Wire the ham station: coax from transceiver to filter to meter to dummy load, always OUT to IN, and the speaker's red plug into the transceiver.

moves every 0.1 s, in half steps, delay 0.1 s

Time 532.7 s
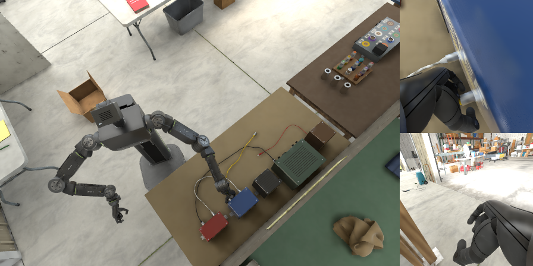C565 R340889287564571469456500410020t513517591i514562591m505536563r492534555l482533550e254831331 L507909314489576436438444444021t513484590i514438592m505463560r491466552l482467547e463855397

L492490509m500500502
L485482514m500500502r500500502l500500501
L477470523498502499500m500500501r500500501
L471462529498506496500e525486553
L460458534496514492500e533476566
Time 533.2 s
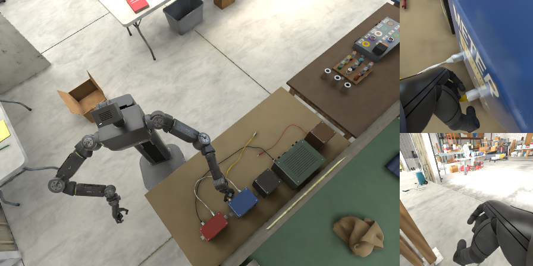C565 R340889287564571469456500410020t513517591i514562591m505536563r492534555l482533550e254831331 L504904317489576436437445446020t514483590i514438592m505464563r491466555l482467550e465854403

L453460534495520489500e531472569
L452464528493526486500
L452472521492530483500
L453480512492534480500
L454486507490536479500
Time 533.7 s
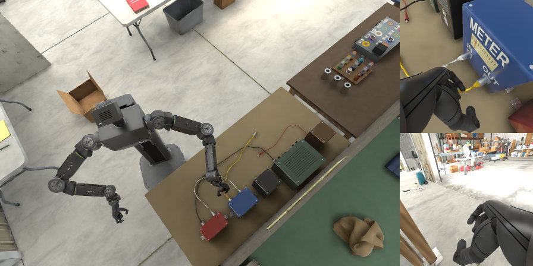C565 R340889287564571469456500410020t513517591i514562591m505536563r492534555l482533550e254831331 L495898323486574434424450459020t514483590i514438592m505464563r491466555l482467550e470850415

L455488506488536478500
L456490504490536476500
L454492503490536476500
L450490502490538476500
L444490501488538478500
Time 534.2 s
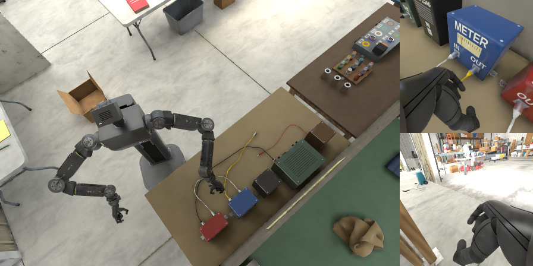C565 R340889287564571469456500410020t513517591i514562591m505536563r492534555l482533550e254831331 L485896323481572433408463487020t514483590i514438592m505464563r491466555l482467550e472847424

L438488502490538476500
L427488501490536476500
L418486503490536476500
L410484502488536478500
L405484501490538479500
